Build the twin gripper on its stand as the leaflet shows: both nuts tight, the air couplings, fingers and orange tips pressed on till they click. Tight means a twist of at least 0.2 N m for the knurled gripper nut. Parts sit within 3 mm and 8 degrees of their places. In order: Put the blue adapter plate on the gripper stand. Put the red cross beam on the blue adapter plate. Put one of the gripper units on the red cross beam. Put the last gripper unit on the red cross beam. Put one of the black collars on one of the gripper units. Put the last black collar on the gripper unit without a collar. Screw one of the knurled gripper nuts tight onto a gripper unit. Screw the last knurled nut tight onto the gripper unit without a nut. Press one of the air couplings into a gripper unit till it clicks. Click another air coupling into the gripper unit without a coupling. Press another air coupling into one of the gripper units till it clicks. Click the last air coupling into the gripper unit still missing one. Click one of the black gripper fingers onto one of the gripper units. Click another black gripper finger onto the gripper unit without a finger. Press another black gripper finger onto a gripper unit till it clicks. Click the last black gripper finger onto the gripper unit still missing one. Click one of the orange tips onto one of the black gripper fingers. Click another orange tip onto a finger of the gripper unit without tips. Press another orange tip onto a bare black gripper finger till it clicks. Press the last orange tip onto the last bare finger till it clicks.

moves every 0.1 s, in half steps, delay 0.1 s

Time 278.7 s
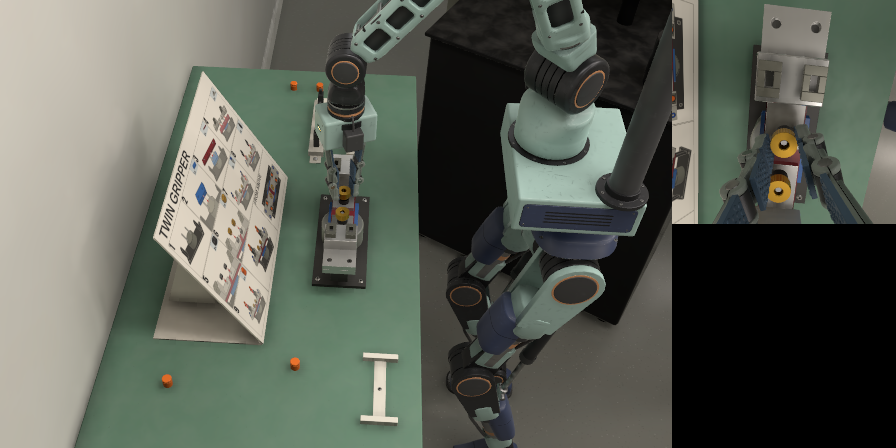C547 R510755515500600500598500520024e570621511

R501498498502604501500
R501498498500606500500
R501498498500604500500
R501498498502598501500
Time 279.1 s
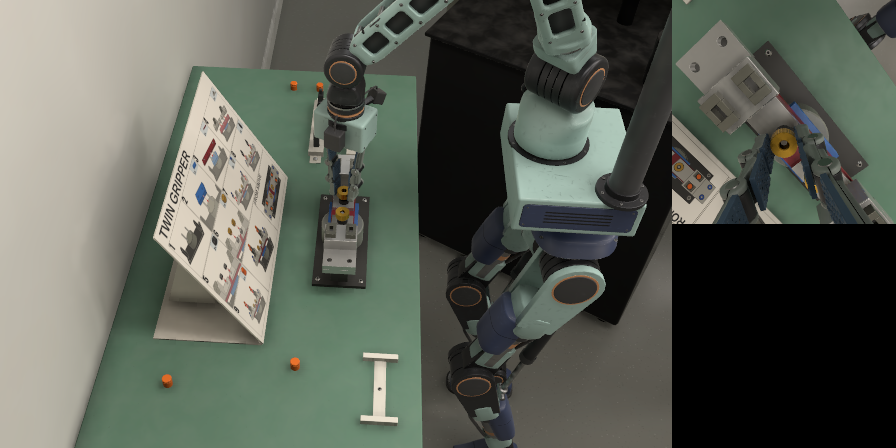C547 R510755515501600500576499435024e571623503

R501498498500560500500e504508471
hold
hold
R501498498500500500500
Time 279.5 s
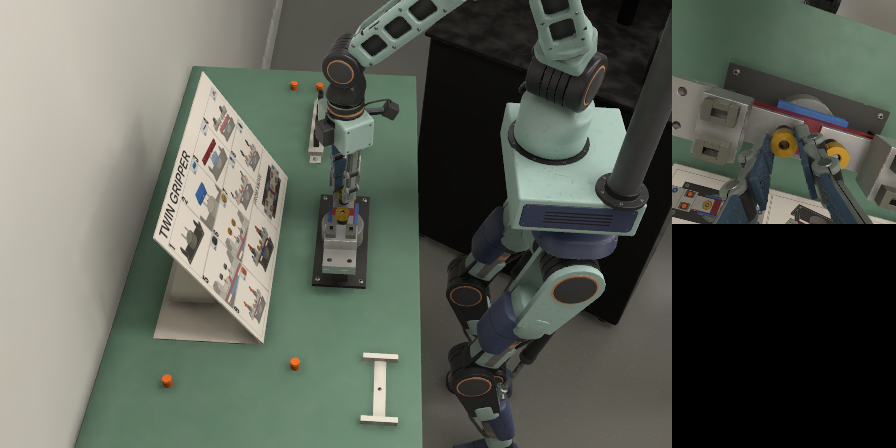C547 R509755515501600500547500412024e571625499

hold
hold
R501500498500490500510
R501500498500476500508
